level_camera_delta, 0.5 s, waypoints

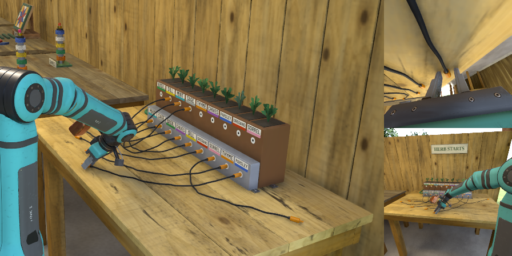R -339 712 1624, -58 75 31, -46 0 -89, 29. Base. Camera 1547, 2 32 95, 100 -5 0

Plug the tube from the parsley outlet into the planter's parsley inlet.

R500500500500500500471 B500500500
